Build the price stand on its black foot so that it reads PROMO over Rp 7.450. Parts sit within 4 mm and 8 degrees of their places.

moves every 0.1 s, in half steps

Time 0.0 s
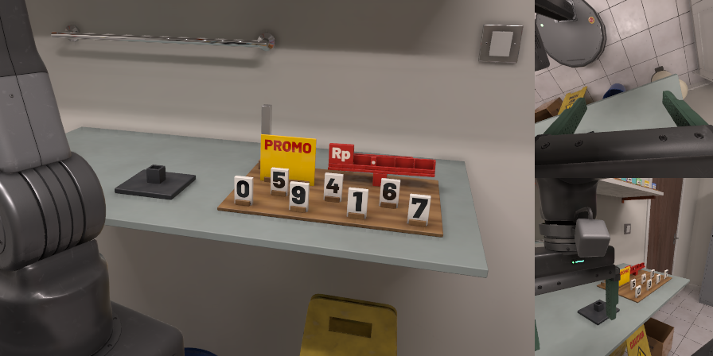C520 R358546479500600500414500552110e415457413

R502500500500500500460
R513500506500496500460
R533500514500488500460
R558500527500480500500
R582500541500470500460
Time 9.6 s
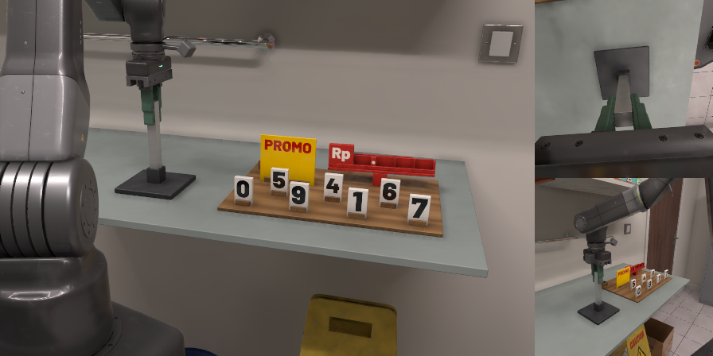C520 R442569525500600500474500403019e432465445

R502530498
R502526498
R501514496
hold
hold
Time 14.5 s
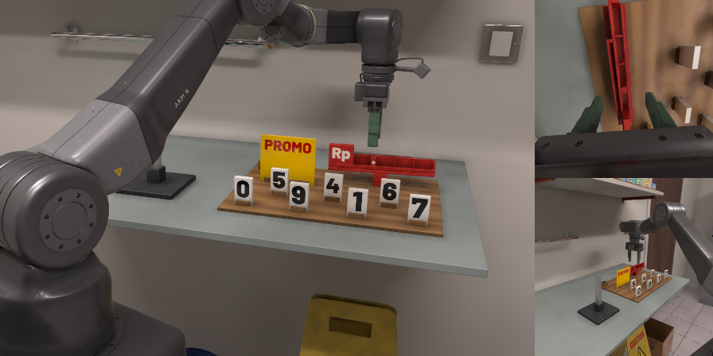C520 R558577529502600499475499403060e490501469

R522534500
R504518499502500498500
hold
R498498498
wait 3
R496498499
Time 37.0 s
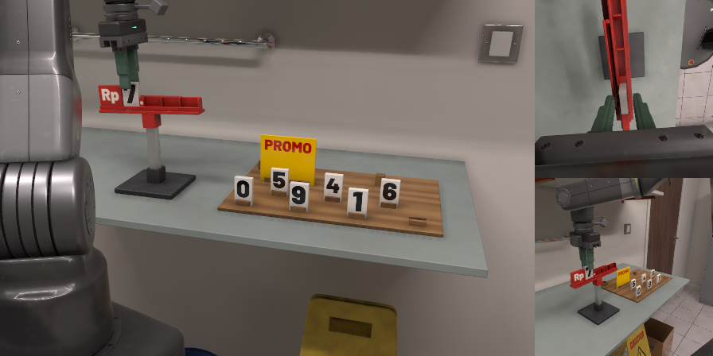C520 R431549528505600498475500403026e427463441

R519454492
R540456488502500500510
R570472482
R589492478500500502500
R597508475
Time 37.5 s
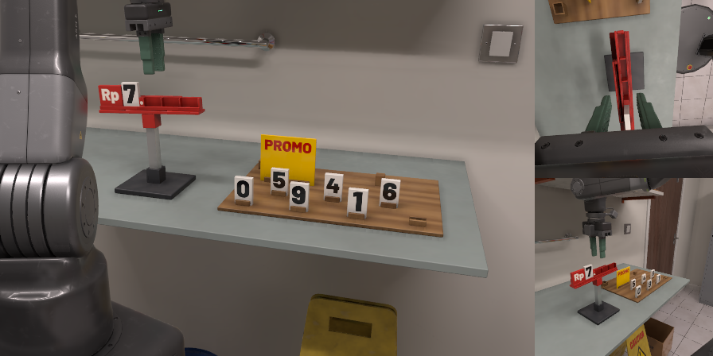C520 R447542525504600499475500403036e432461436

R599516474
R597518475
R595522475500500502500
R595526477
R595528475
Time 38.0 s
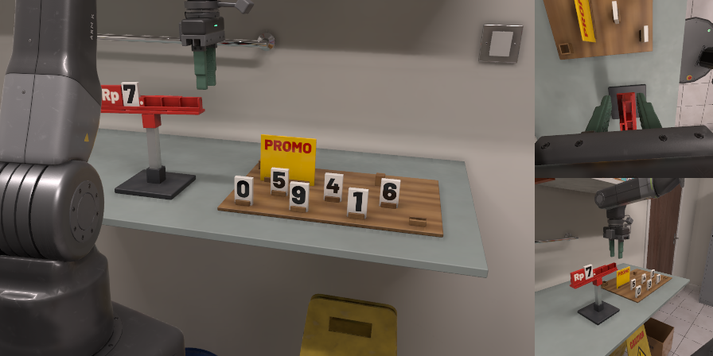C520 R474548518503600499475500403036e441461436

R593528475
R593528475500500500500
R593530477
R591532478502500502500
R591534476
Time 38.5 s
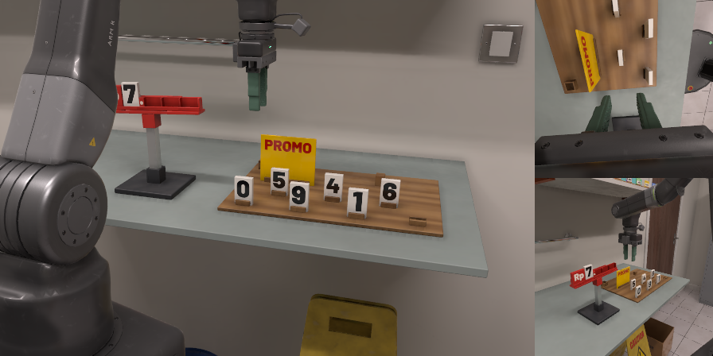C520 R500557513501600500475500403036e451463440

R591534476
R589536478500500500500
R589540478
R587544477
R581550478500500500500
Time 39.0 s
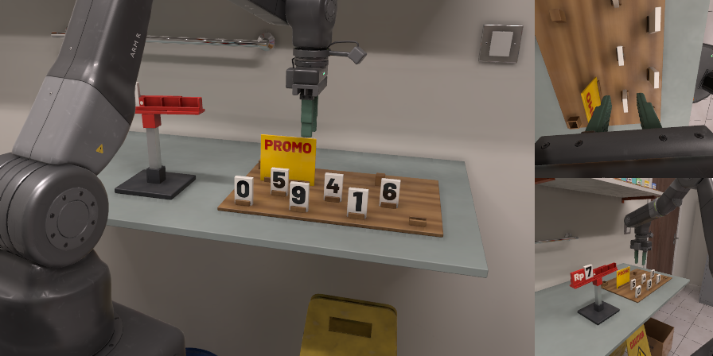C520 R524569507501600500475500403036e464469446

R574558481
R562564484
R537556491502500500500
R513544495
R500524498
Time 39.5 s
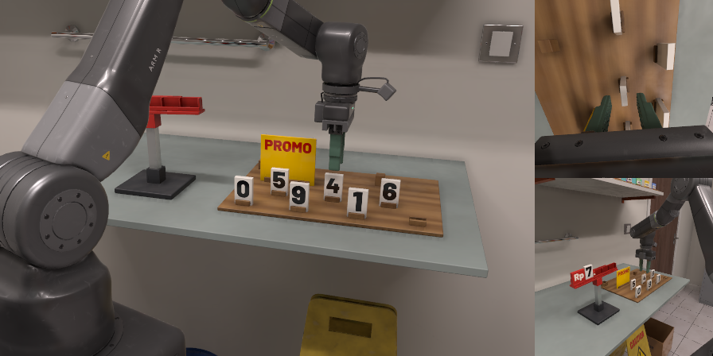C520 R536584504500600501475501403036e475477451

hold
hold
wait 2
R498498498
R496498499
R496498501
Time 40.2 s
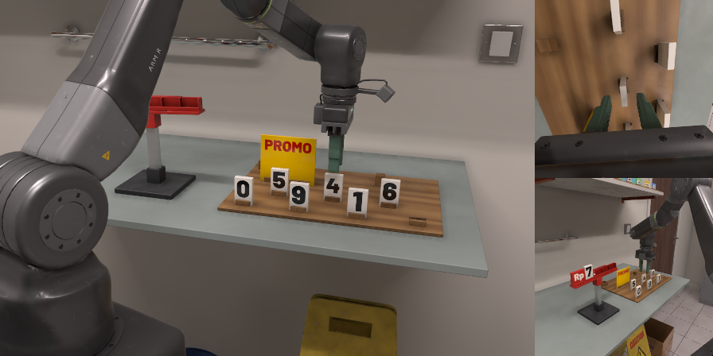C520 R535584504500600501475501403036e475477451

hold
hold
hold
R498516498
R496532499
R496540499500502500500
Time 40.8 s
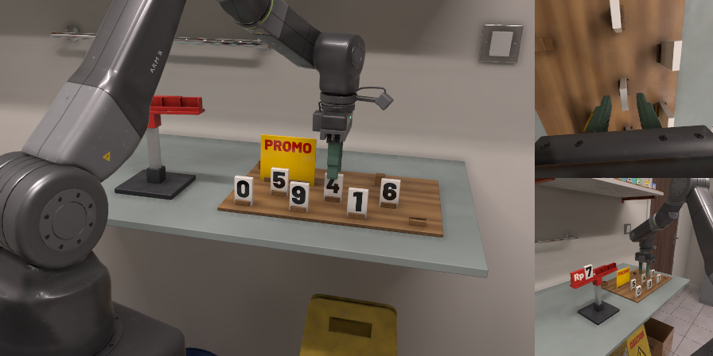C520 R535588504500600501475501403036e476478453

R498536498
R498522498
hold
hold
R500498498500500500464
hold
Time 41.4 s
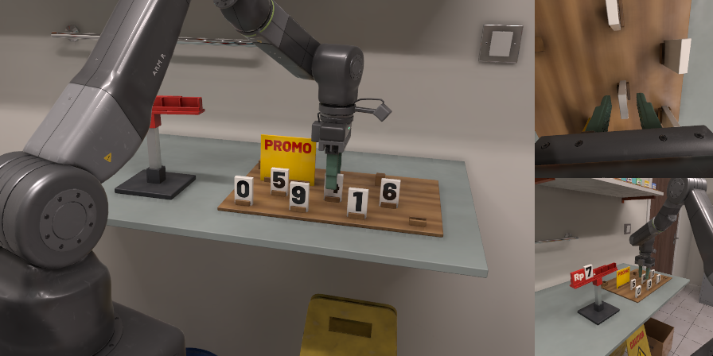C520 R535593504500600501474501403036e477480455

hold
hold
hold
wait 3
R498480498
R494460499
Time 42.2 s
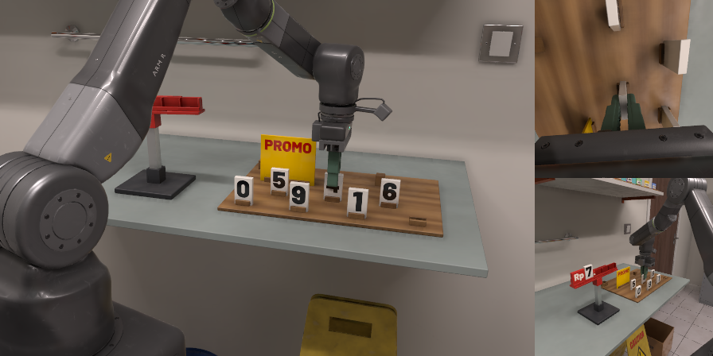C520 R535592504500600500474500403009e477480454

R478440502
R459430508
R437426512500500498500
R423428515
R418430516
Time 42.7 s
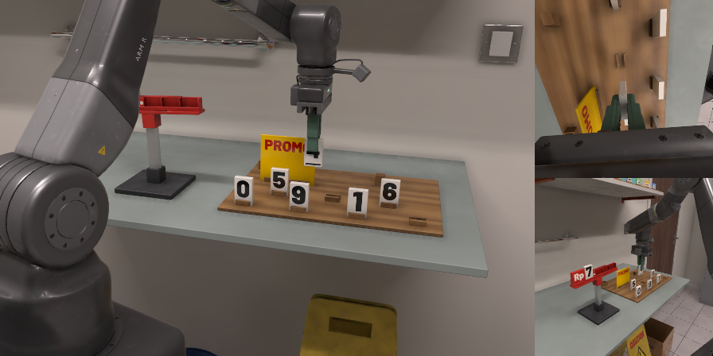C520 R522573507501600501474501403009e466471447

R418434516498500498500
R416436517
R414436517
R412438518500500500500
R412440518
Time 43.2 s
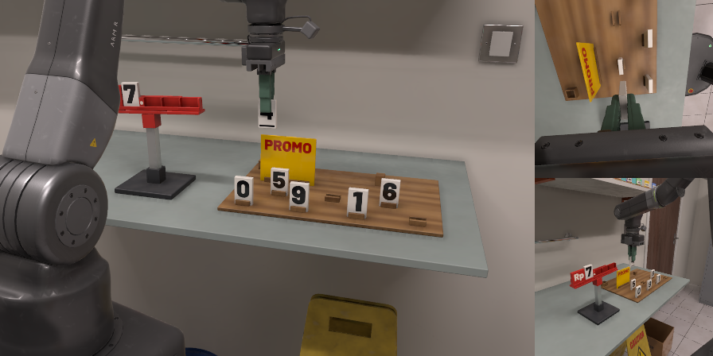C520 R499556512503600500474500403009e451463440

R412440518500500500500
R414440517500500498500
R412442518
R410446518
R406452519500500500500
